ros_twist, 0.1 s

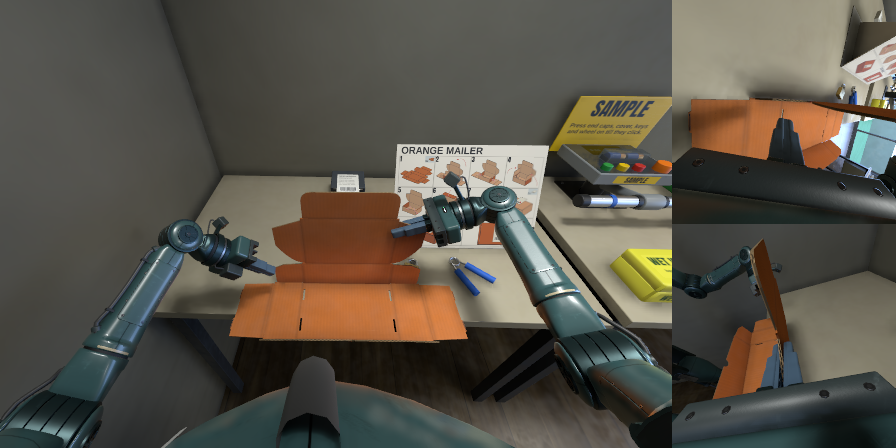R 528 -171 190, 7 93 -37, 100 -9 -3, 3. L 515 127 92, 15 -65 -74, -15 -76 64, 0. Base. Head -4 43. Camera 111 -5 610, 73 -5 -68, -7 -100 0

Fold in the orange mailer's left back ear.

right_twist: {linear: {x: 0.000, y: 0.000, z: 0.000}, angular: {x: 0.00, y: 0.00, z: 0.00}}
right_gripper: {position: 0.003}
left_twist: {linear: {x: 0.171, y: 0.012, z: -0.058}, angular: {x: -0.29, y: -0.07, z: -0.03}}
left_gripper: {position: 0.000}
cmd_vel: {linear: {x: 0.000, y: 0.000}, angular: {z: 0.00}}
head: {pan: 0.00, tilt: 0.00}
